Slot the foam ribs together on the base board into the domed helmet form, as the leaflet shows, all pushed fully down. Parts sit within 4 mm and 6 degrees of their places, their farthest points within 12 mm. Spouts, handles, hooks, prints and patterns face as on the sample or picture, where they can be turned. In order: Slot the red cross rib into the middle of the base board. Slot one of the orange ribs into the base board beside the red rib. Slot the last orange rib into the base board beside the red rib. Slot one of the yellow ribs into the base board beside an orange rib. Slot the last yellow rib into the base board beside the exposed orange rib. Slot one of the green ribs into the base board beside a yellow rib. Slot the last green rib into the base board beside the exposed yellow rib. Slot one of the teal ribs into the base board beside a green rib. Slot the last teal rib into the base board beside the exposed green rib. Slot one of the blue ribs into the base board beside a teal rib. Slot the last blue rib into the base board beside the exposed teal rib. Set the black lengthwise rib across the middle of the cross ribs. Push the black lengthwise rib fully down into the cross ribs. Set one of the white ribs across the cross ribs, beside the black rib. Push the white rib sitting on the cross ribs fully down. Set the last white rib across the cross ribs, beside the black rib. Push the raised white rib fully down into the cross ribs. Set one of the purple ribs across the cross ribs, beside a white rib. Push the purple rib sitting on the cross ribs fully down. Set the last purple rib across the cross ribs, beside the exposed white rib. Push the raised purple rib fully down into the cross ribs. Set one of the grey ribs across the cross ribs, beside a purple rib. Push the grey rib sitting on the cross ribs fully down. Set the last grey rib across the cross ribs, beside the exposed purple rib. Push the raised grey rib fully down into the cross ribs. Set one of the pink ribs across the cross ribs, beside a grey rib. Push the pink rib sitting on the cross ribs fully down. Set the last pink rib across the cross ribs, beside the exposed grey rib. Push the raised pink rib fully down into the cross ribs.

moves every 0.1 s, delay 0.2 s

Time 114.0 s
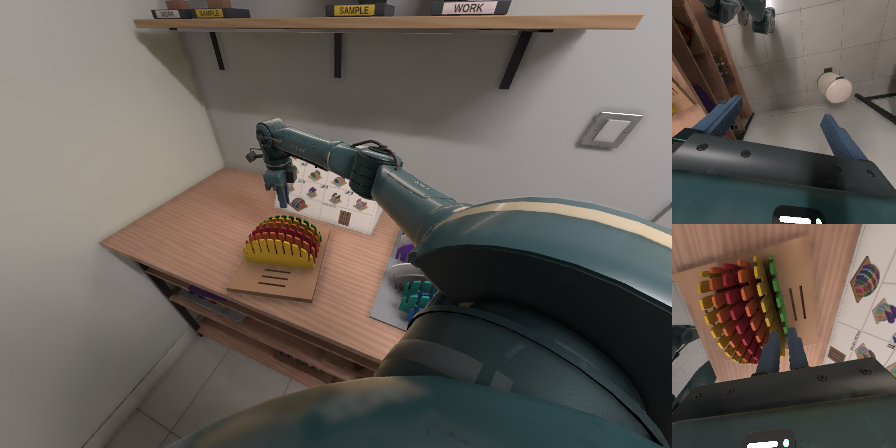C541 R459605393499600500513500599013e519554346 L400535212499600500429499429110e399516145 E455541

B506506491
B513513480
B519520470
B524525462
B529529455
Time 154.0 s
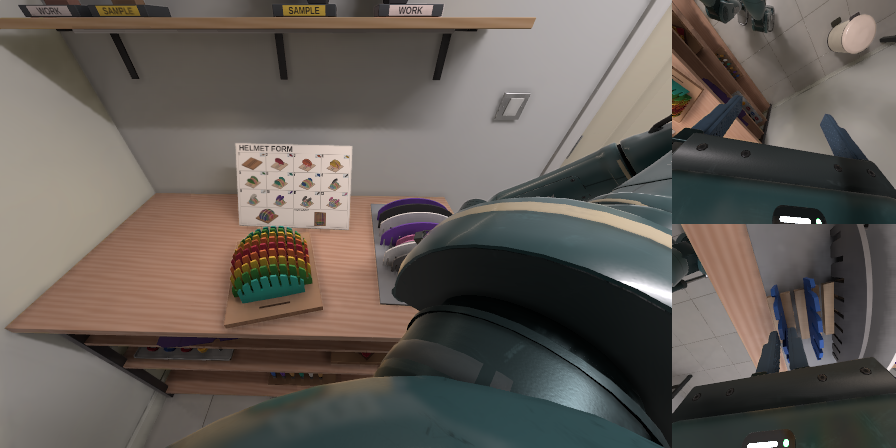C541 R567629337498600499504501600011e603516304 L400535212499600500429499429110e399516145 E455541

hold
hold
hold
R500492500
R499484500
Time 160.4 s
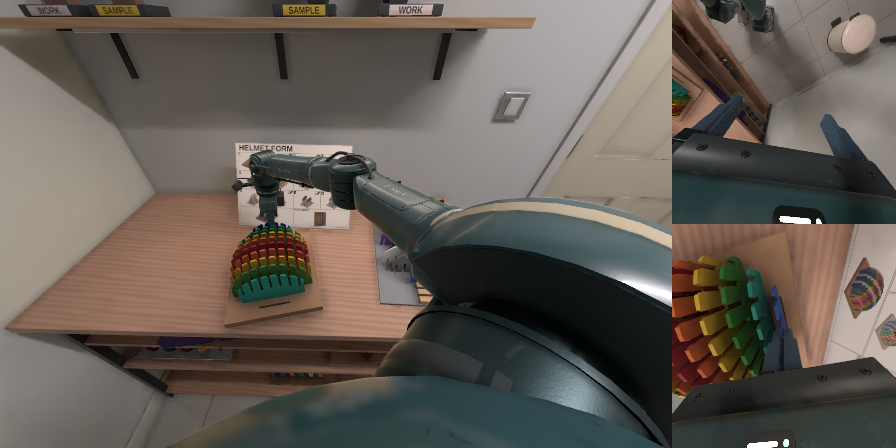C541 R446625389491600497478501597003e507556342 L400535212499600500429499429110e399516145 E455541

R496510499501500495500
R498511499501500497500
hold
R500507499
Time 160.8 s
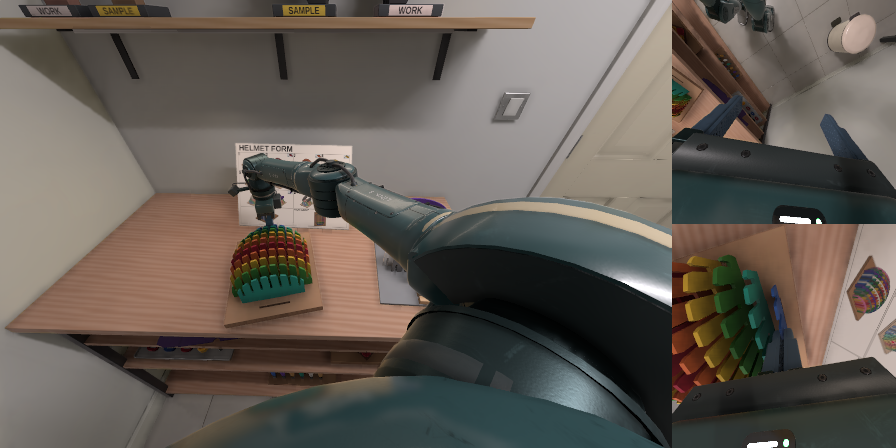C541 R445627389498600499478501598003e498558337 L400535212499600500429499429110e399516146 E455541

hold
hold
R500504500
R500501500500500500510
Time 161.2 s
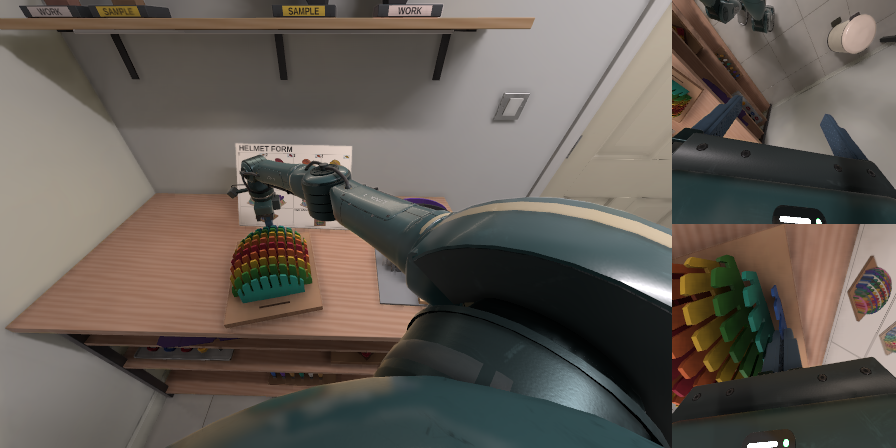C541 R445627389498600499478500598003e497558337 L400535212499600500429500429110e399516146 E455541

R499500500
hold
hold
R500499500
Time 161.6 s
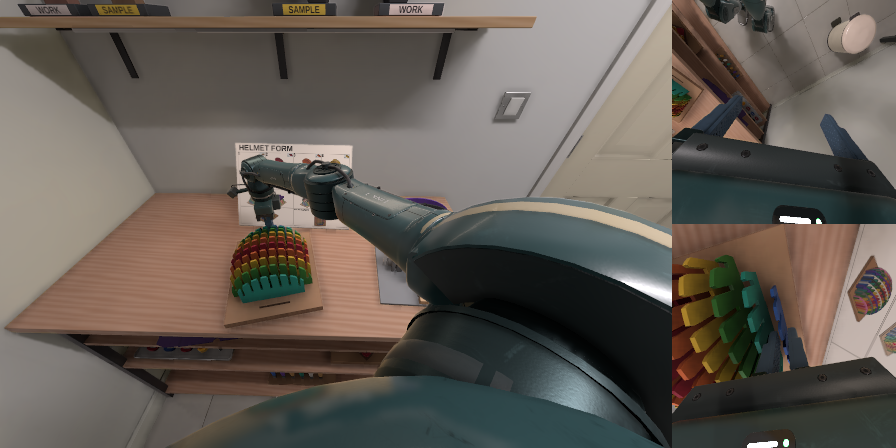C541 R445627388498600499478500598013e498558337 L400535212499600500429499429110e399516145 E455541

hold
hold
R500493500
R500484500
R500471500
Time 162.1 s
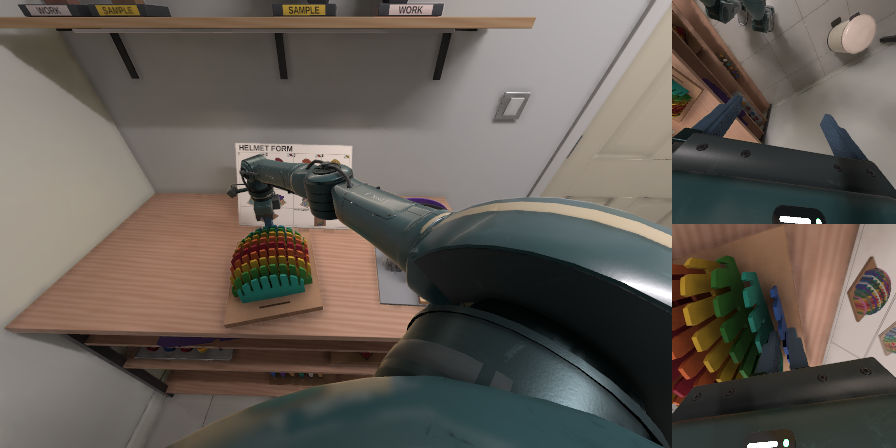C541 R445625388498600499478500598013e499557337 L400535212499600500429499429110e399516145 E455541

R501462500
R507459498
R515464495
R530479490499502501500
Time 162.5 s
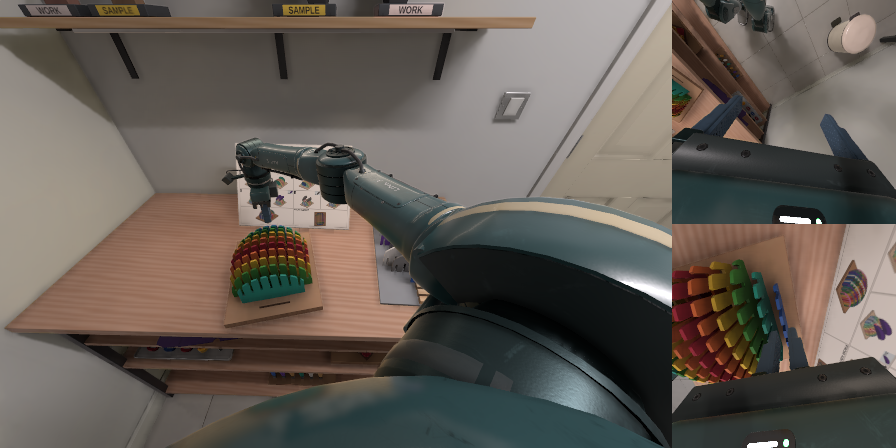C541 R446612388498600500478500597013e507549343 L400535212499600500429500429110e399516145 E455541

R543493485499503501500
R551500483499503500500
R553501482499503500500
R552501482499504500500
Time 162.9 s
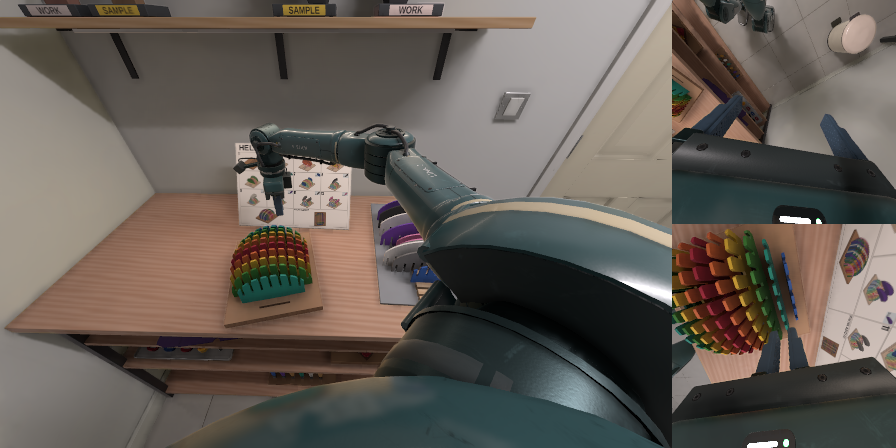C541 R463606383498600500481500598013e531546349 L400535212499600500429500429110e399516145 E455541

R553501482499504500500
R554501482499504499500
R553501482499503499500
R553501482499503500500
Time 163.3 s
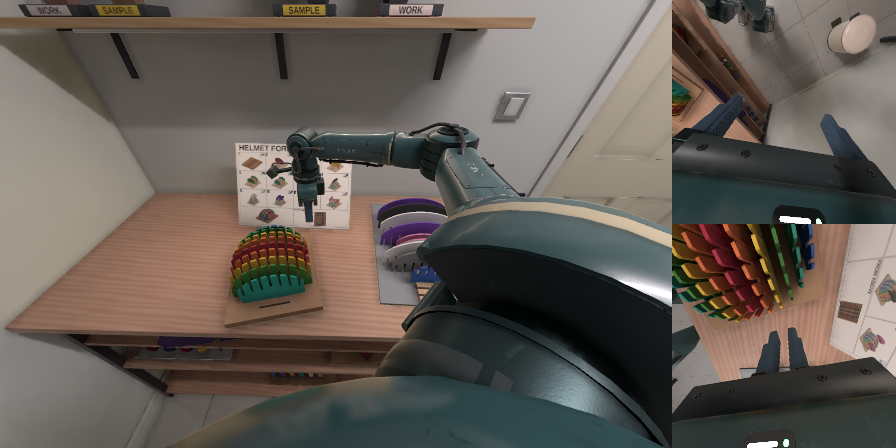C541 R485606375498600500487500599013e557545347 L400535212499600500429500429110e399516145 E455541

R553501481499504500500
R553501482499504500500
R553501482500503499500
R554500482500503499500
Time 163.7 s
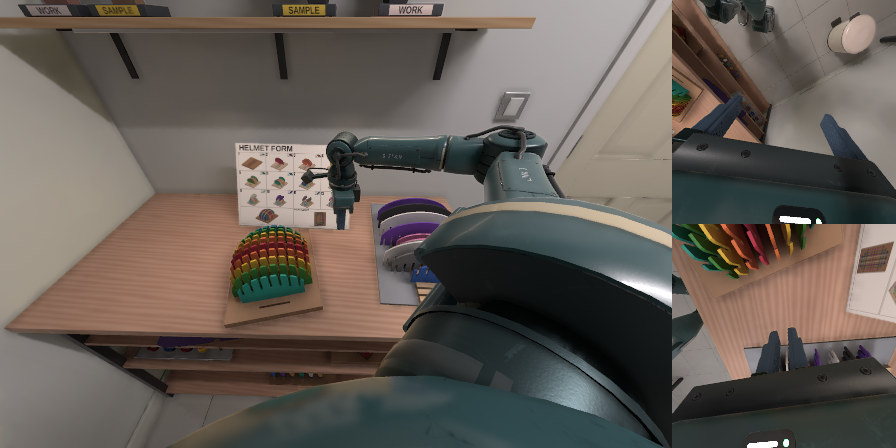C541 R508607368497600499492500600013e578544338 L400535212499600500429500429110e399516145 E455541

R553500482499504500500
R552500482499504500500
R553500482499503499500e536496458 Le500500500
R553500482499503499500
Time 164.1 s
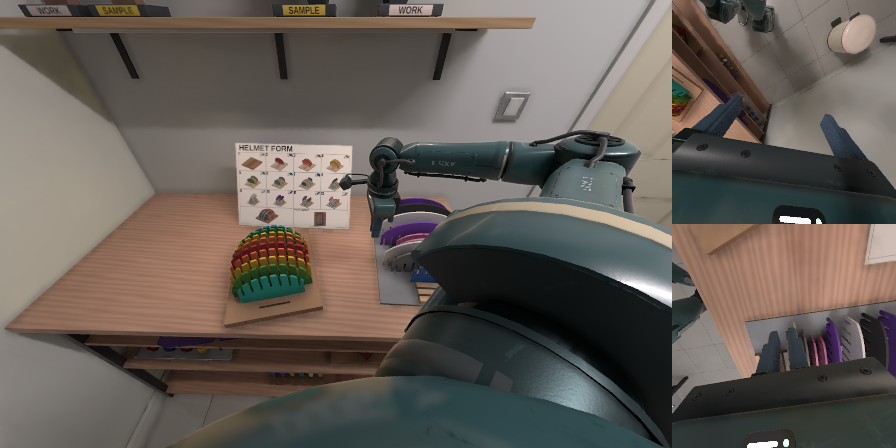C541 R533607359498600499498501600013e596541322 L400535212499600500429500429110e399516145 E455541

R553501482500504500500
R554501482500504500500
R552501482499503499500e521495452
R543510485499502499500
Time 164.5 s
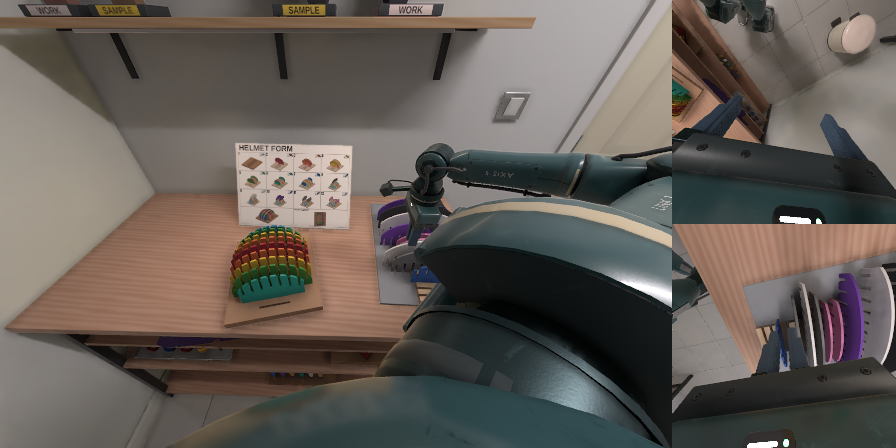C541 R553607353497600500503500600013e609538302 L400535212499600500429500429110e399516145 E455541

R533521489
R518527494
R507526498
R500518500
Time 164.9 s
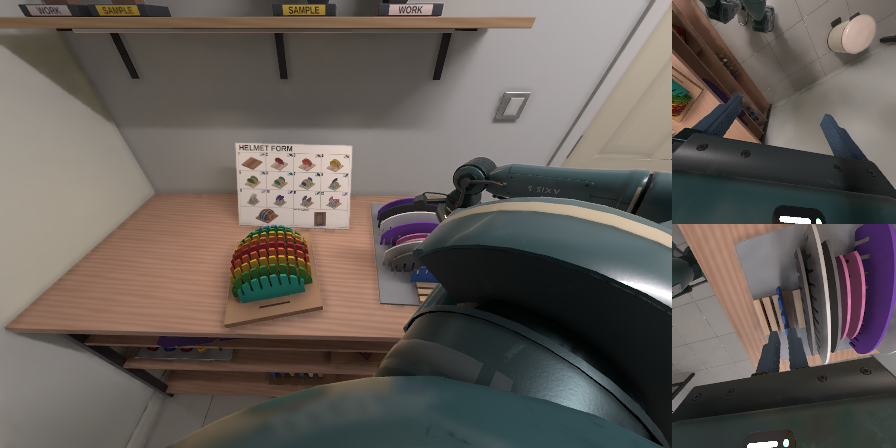C541 R567614348498600499504501600013e612537291 L400535212499600500429500429110e399516145 E455541

R500509501
R500504500
R500502500
hold
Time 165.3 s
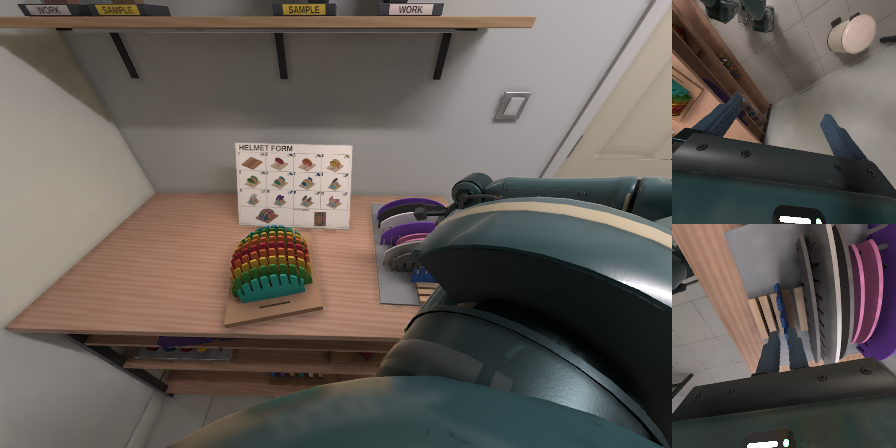C541 R567620348498600499504501600013e612537293 L400535212499600500429500429110e399516145 E455541

hold
R499504501
R499507501501500499500
R500510501e499503504
R500511500e498504505
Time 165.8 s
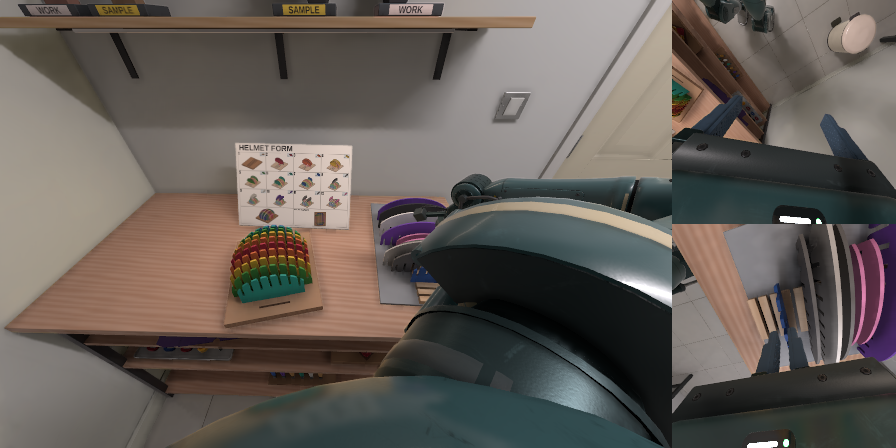C541 R567621349498600499505501600013e612537295 L400535212499600500429499429110e399516145 E455541

R500512500e499502504
R500513499e499503504
R500509500
R500506500
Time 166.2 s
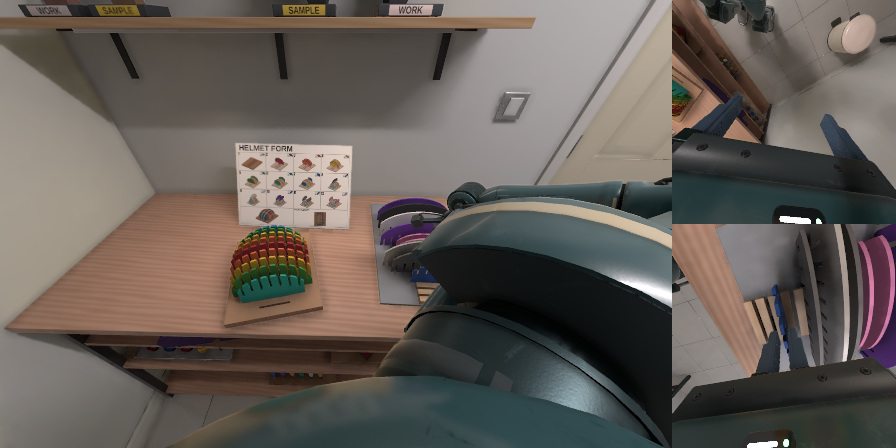C541 R567627348499600500505500600013e611539296 L400535212499600500429499429110e399516145 E455541

hold
R500501500
R500501500500500500487
hold
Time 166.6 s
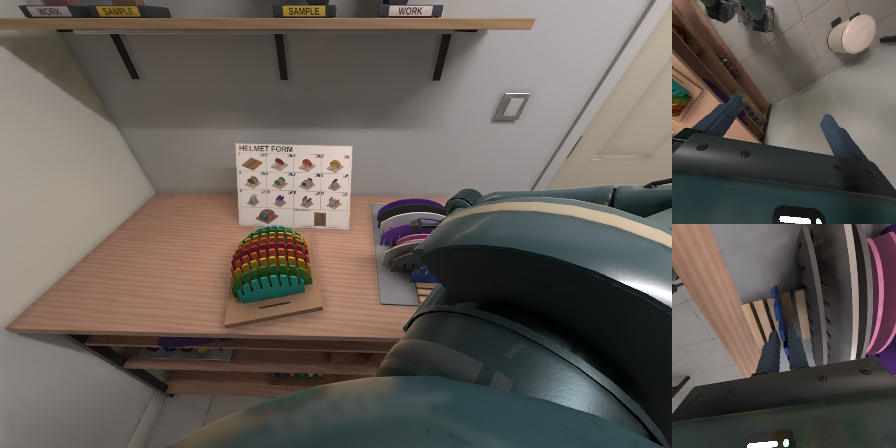C541 R567629349499600500505500600013e611539297 L400536212499600500429499429110e399516145 E455541

hold
hold
hold
hold
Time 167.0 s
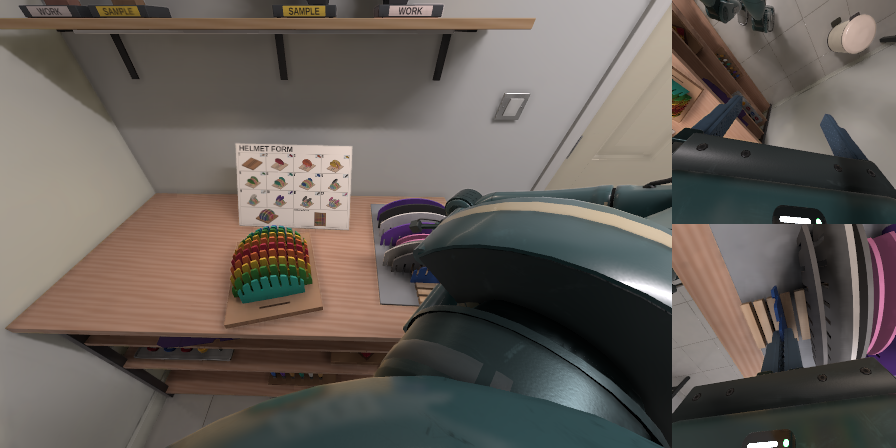C541 R567629349499600500505500600003e611539297 L400535212499600500429500429110e399516145 E455541

R500492500
R499484500
R495476500
R488469501
R478464502e498502504
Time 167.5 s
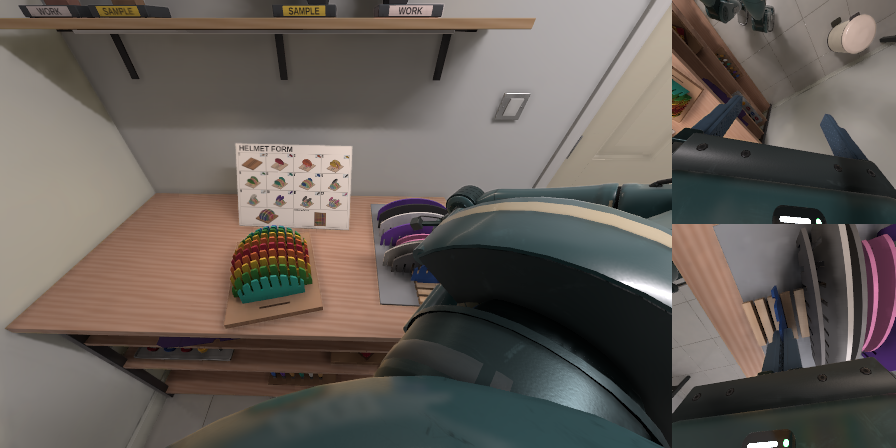C541 R567625348499600500505500600003e612538295 L400535212499600500429499429110e399516145 E455541

R468461502e497506510
R463459502
R462460502
R459463500
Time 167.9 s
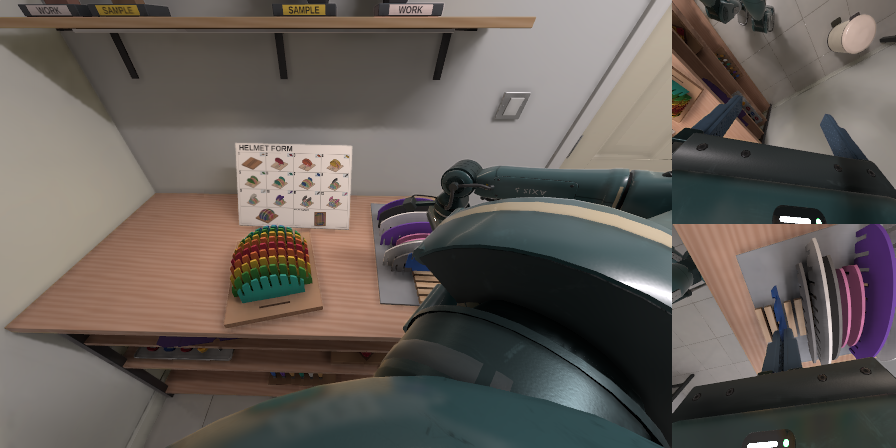C541 R557608349499600500504500600003e610539299 L400535212499600500429499429110e399516145 E455541

R455469497499499501500
R452480492499497502500
R448490487500494503500
R446496484500493503500
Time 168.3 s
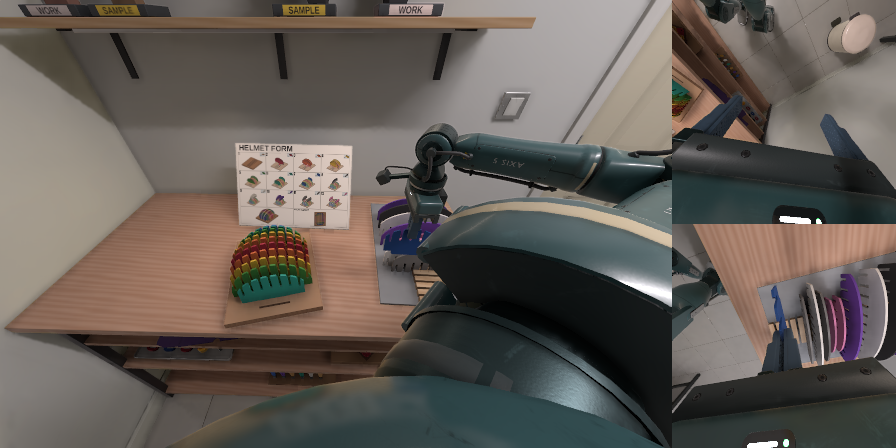C541 R539593348499600499503501600003e604540312 L400535212499600500429499429110e399516145 E455541

R446499483499493503500
R446501483499493503500
R447501483500493503500
R446500482500492504500
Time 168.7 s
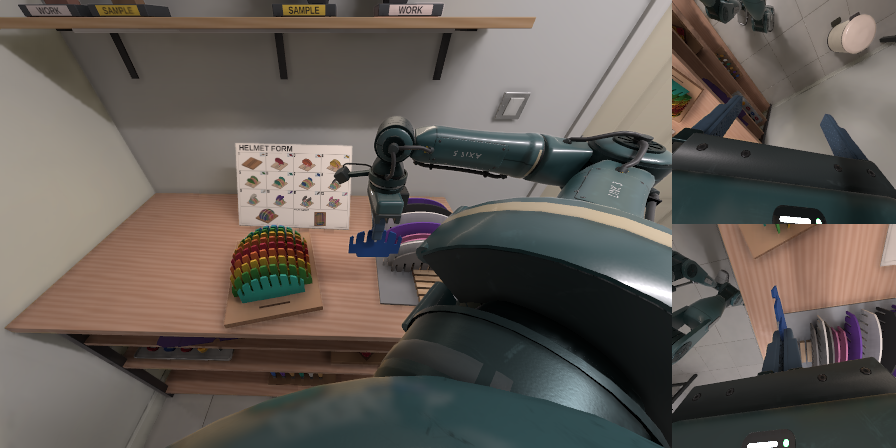C541 R517592341496600498493501600003e591541328 L400535212499600500429499429110e399516145 E455541

R447500483499493504500e456502531
R447504484499493503500e452500528
R448509487500494503500
R452519491
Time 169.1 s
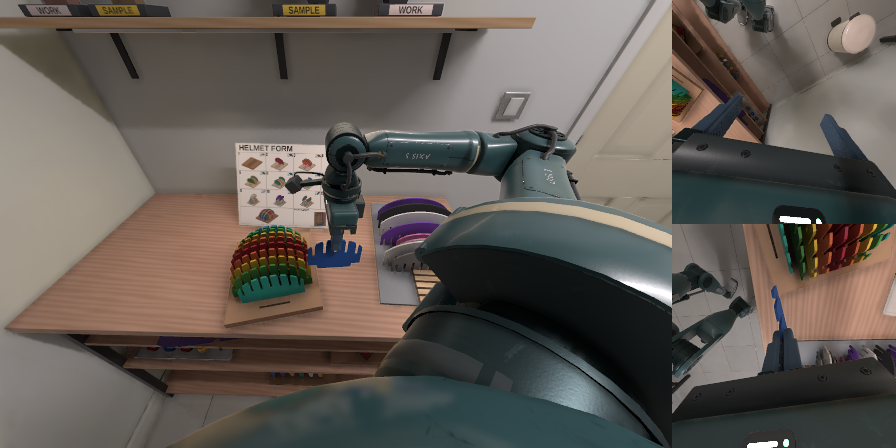C541 R491592332491600497481501598003e571543342 L400535212499600500429499429110e399516145 E455541

R455529495500499501500
R460536499
R463538502
R469536502
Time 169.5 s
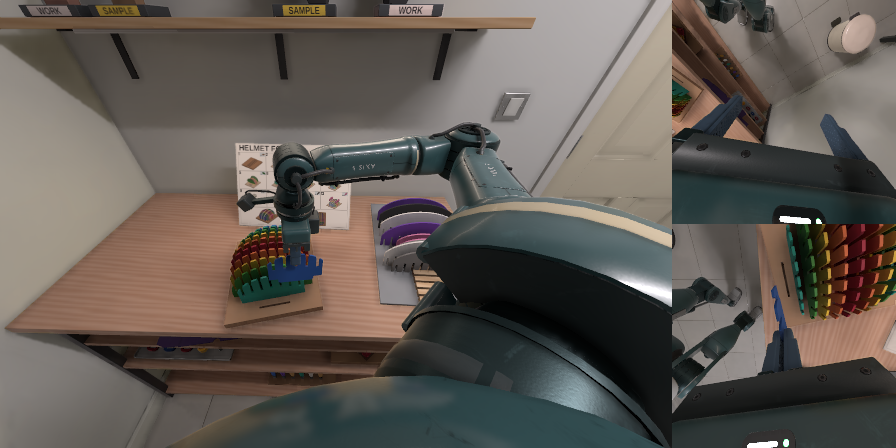C541 R474601330490599496478501598003e551547348 L400535212499600500429499429110e399516145 E455541

R477532502
R487526502501500500500
R494520502
R498512501
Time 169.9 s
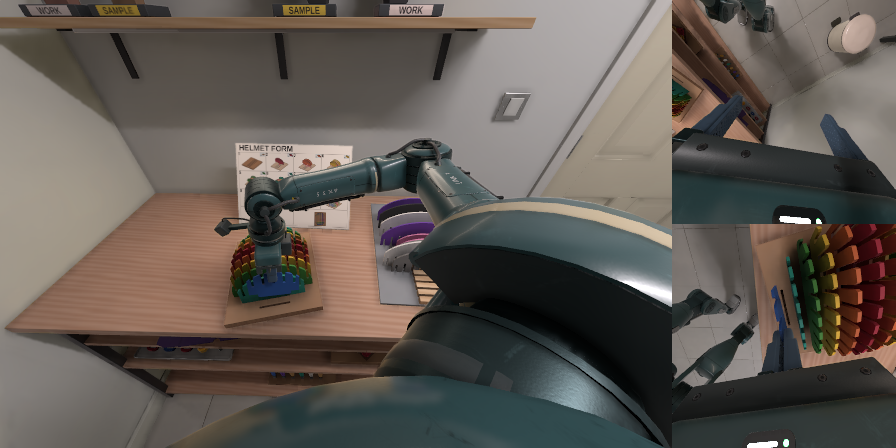C541 R461617330490599497478501598003e540554348 L400535212499600500429499429110e399516145 E455541

R500506501
hold
R501501500
hold
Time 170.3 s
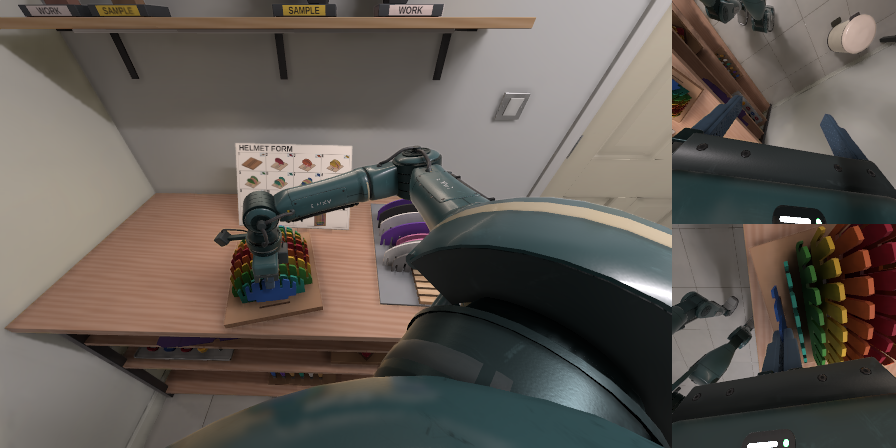C541 R460620330490599497478501598003e539555348 L400535212499600500429499429110e399516145 E455541

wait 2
R499505499
R499510499501499500500
R499511499
R500509500500500499500
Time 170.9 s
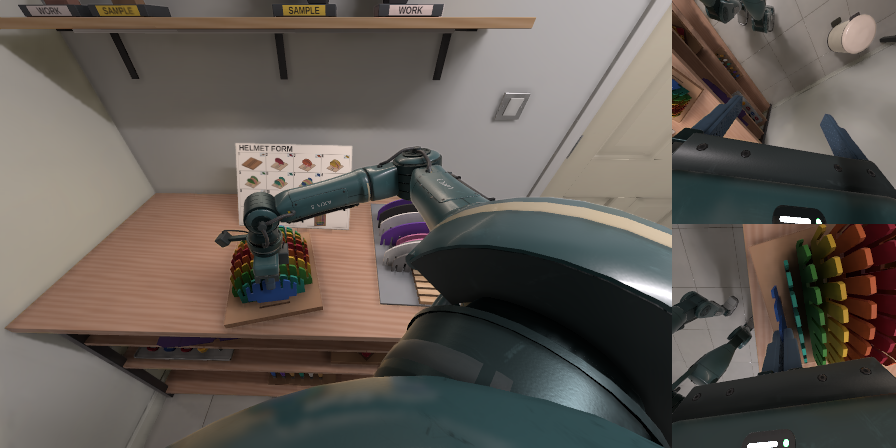C541 R460622330490599497478501597003e539556348 L400535212499600500429499429110e399516145 E455541

R501508500500500498500e495500500
R502507500501500496500
R499507500501500495500
R497508499501500494500
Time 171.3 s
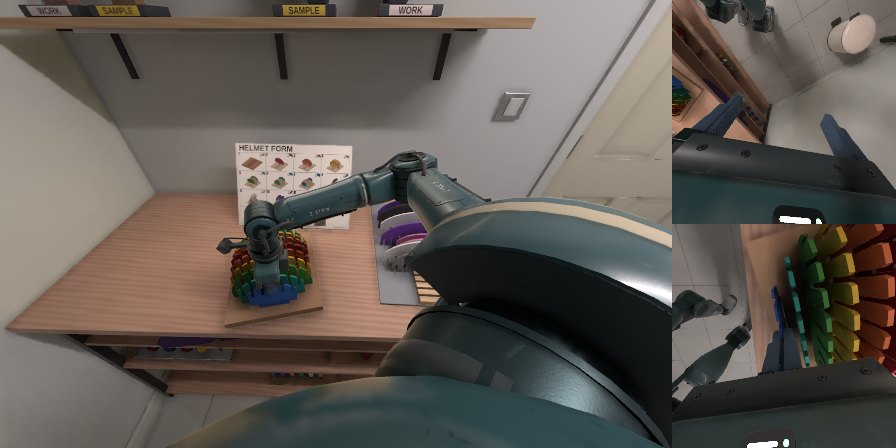C541 R460625330492600498477501597003e537557348 L400535212499600500429499429110e399516145 E455541

R497511499501500495500
R499511499501500497500
R500508500
hold
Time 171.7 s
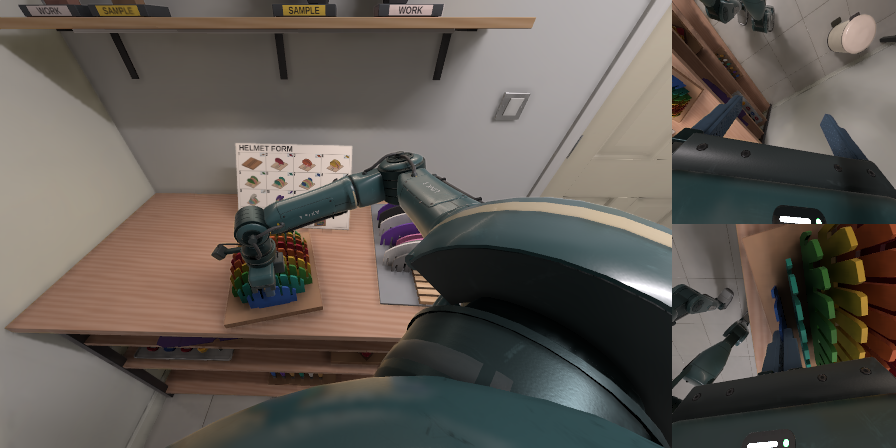C541 R459628330499600499477500597003e531558348 L400535212499600500429499429110e399516145 E455541

hold
hold
R501504500
R500501500500500500510
R500500500
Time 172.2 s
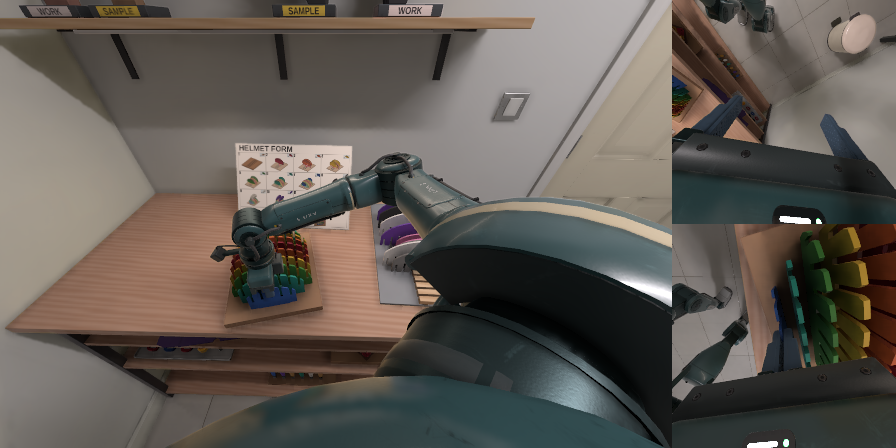C541 R459628330499600500477500597003e531558348 L400535212499600500429500429110e399516146 E455541

hold
hold
hold
hold
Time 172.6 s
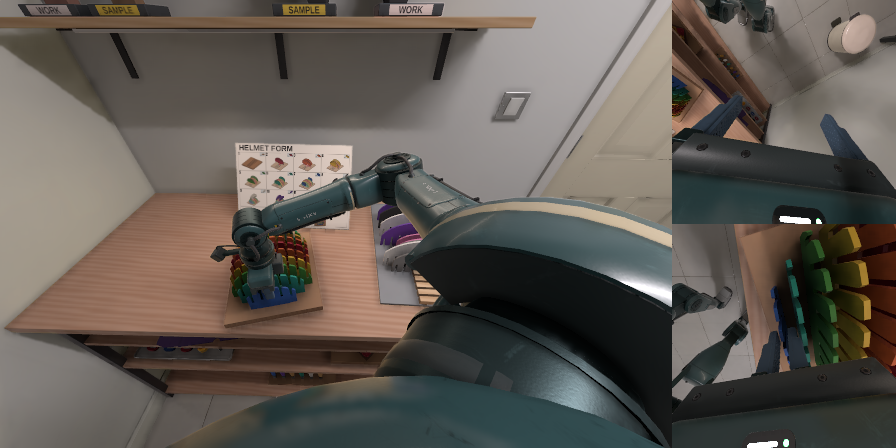C541 R459628330499600500477500597013e532558347 L400535212499600500429500429110e399516145 E455541

R500493500
R500483500
R499470500
R500462501
R506460505
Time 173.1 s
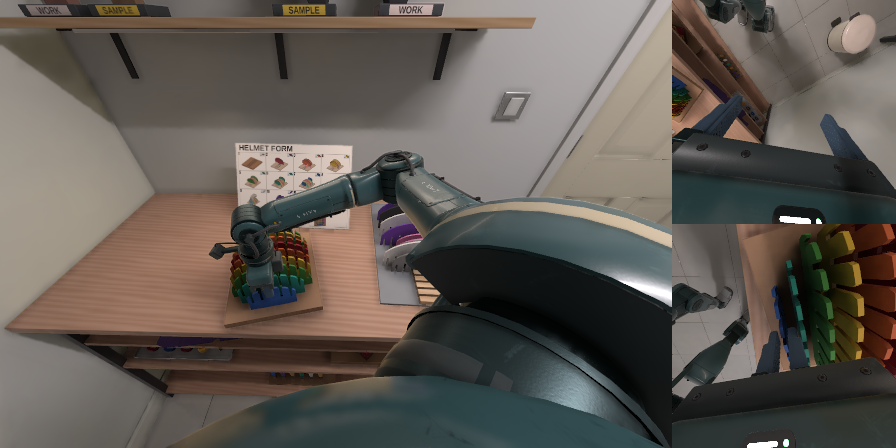C541 R459623330499600500477500597013e532555348 L400535212499600500429499429110e399516145 E455541

R514465510500501500500
R527478520500502500500
R540492528499503500500
R546500532499503500500
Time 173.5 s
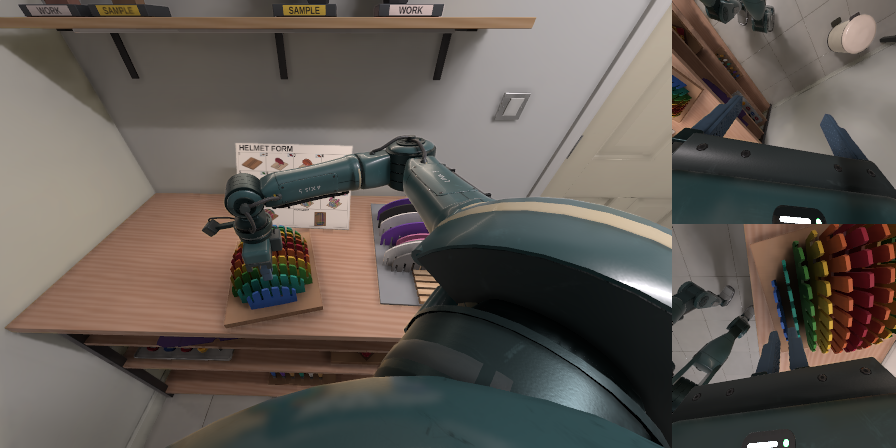C541 R465607334499600500478500598013e540549349 L400535212499600500429500429110e399516145 E455541

R546501533500503499500e548494492
R545501532500503499500e543492490
R546501532500503499500
R546500532500503500500
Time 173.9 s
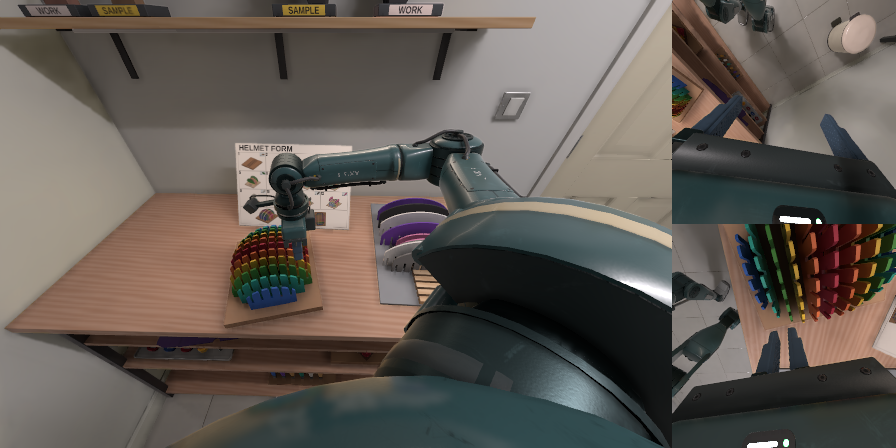C541 R484607348499600499483500599013e560547346 L400536212499600500429500429110e399516145 E455541

R546500533500504500500
R545500532500504499500
R546500533501503499500
R546500532501503499500
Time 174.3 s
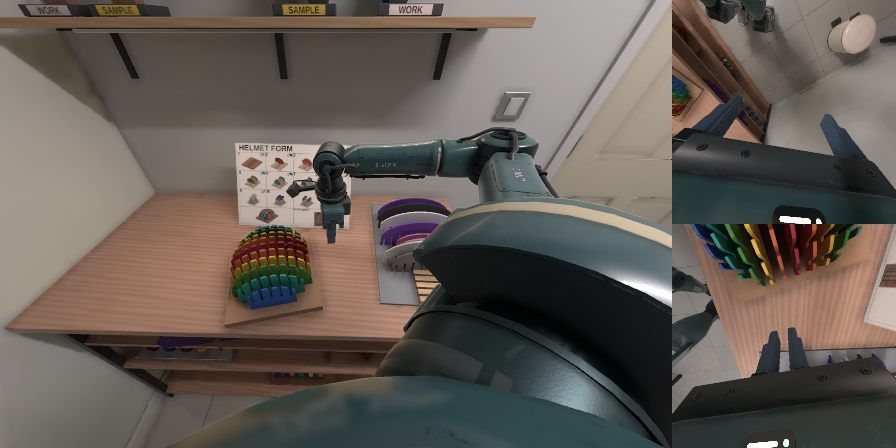C541 R503607362499600499488501599013e576545339 L400535212499600500429500429110e399516145 E455541

R546501532500503500500
R546500532500504500500
R545500532500504499500
R546500532500503499500
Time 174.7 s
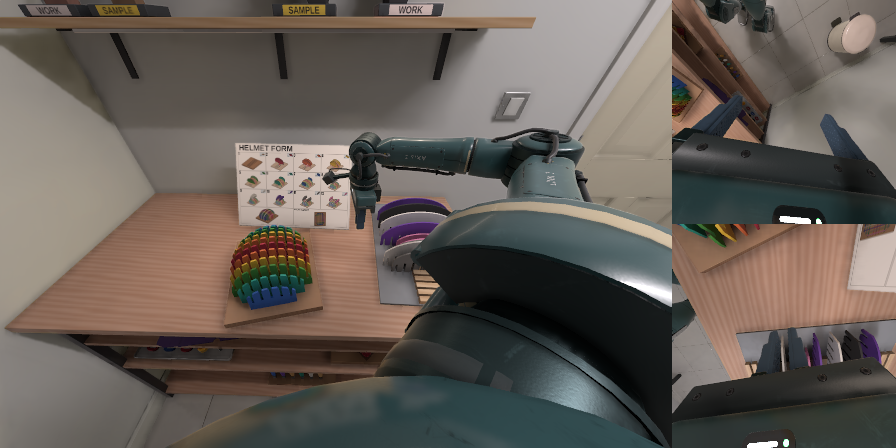C541 R522607376498600499493500600013e585543333 L400535212499600500429500429110e399516145 E455541

R546500532500503499500
R546500532500503500500
R544500531500503500500
R545500531501504499500
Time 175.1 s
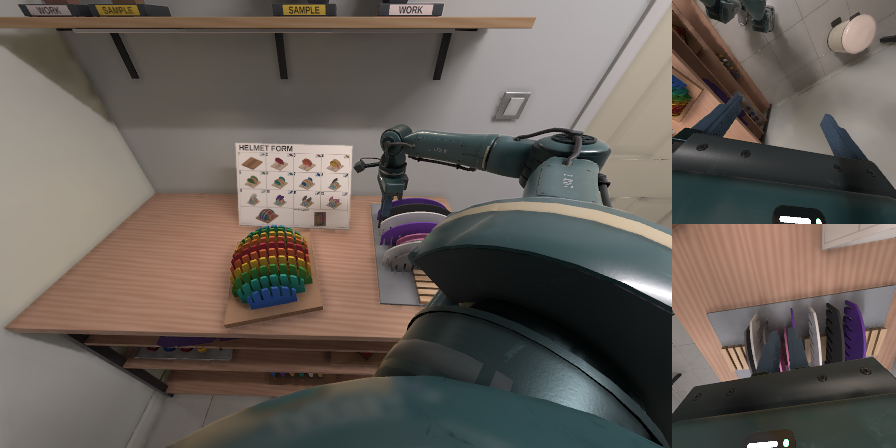C541 R539607389499600499497501600013e588543331 L400535212499600500429500429110e399516145 E455541

R545500531501504499500
R543500530500503499500
R539502528500502499500
R529508521
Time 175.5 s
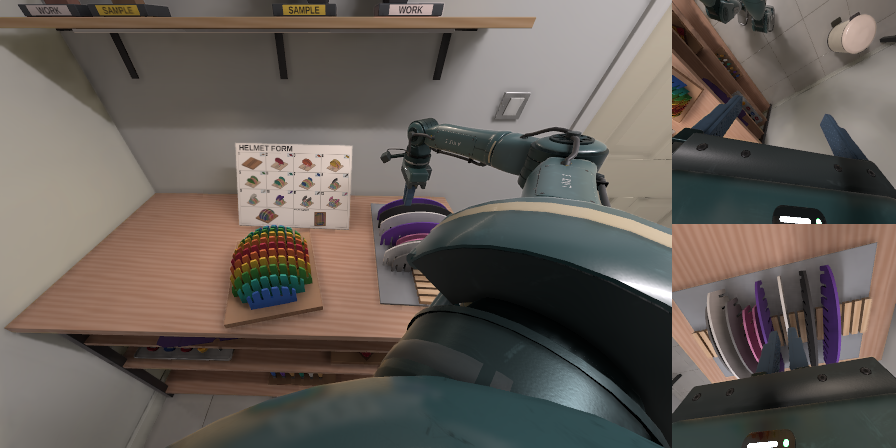C541 R559607402499600499503501600013e585544333 L400535212499600500429500429110e399516145 E455541

R519513513
R508512507
R502507503e497498502
R500504501
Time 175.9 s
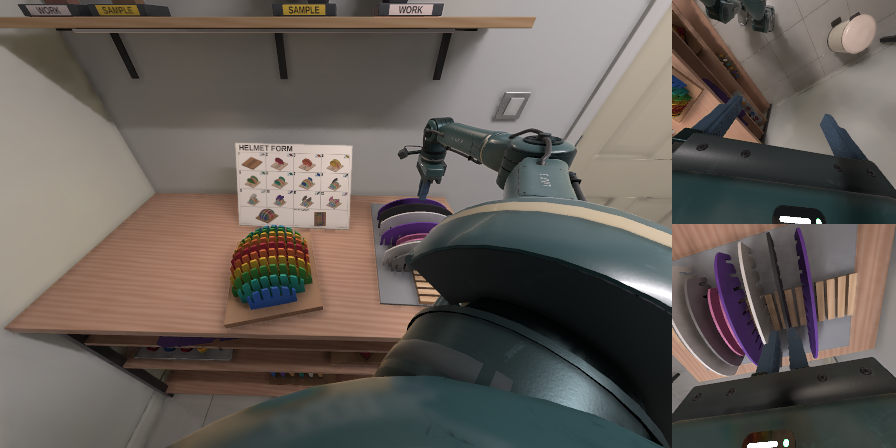C541 R570611410499600499504501600013e580546337 L400535212499600500429500429110e399516145 E455541

hold
R499501500
hold
hold
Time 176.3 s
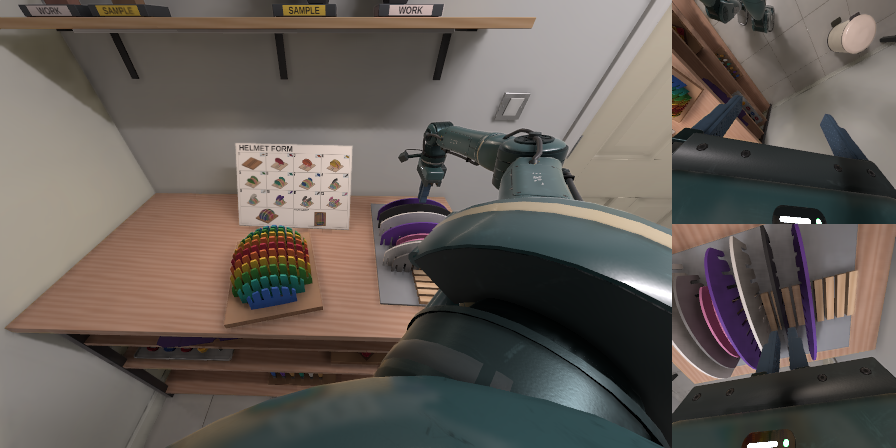C541 R570613411499600499504501600013e579545337 L400535212499600500429499429110e399516145 E455541

hold
R500505500
R500509500500500501500
R500513500
R501513500
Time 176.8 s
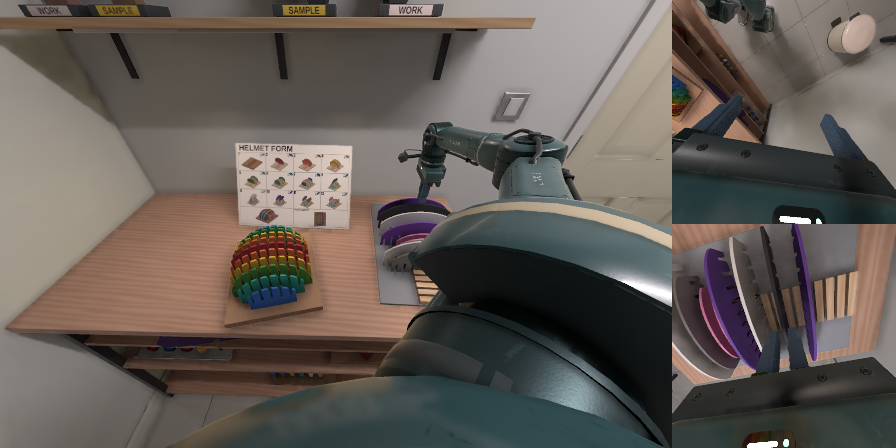C541 R570614411499600500504501600013e579546337 L400535212499600500429500429110e399516145 E455541

R500511500
R500507500
R500504500
R500502500
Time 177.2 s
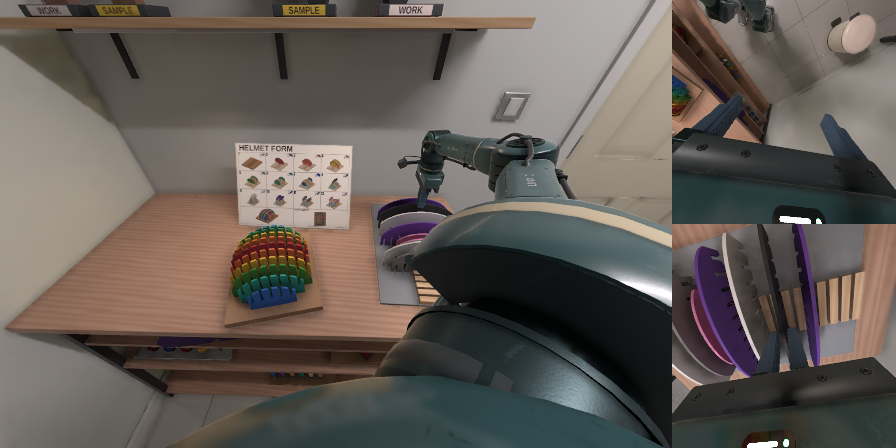C541 R570619411499600499504501600013e578547338 L400535212499600500429500429110e399516145 E455541

hold
hold
R500500500500500500487
hold
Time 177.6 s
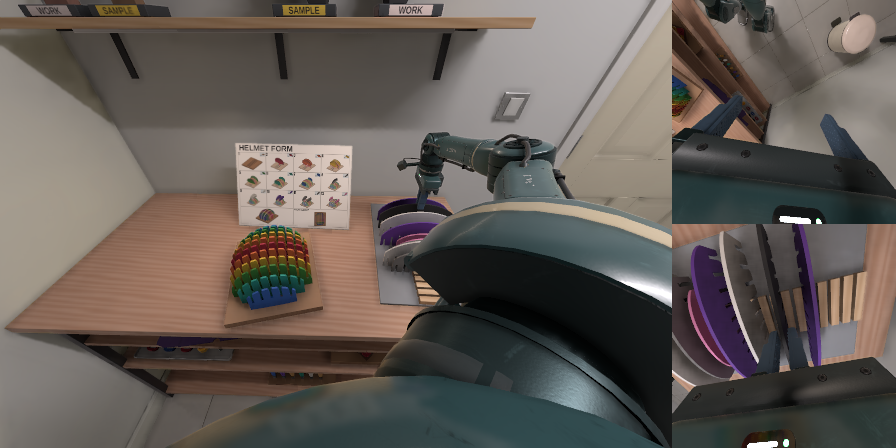C541 R570620411499600499504501600013e578547338 L400535212499600500429500429110e399516145 E455541

hold
hold
hold
hold
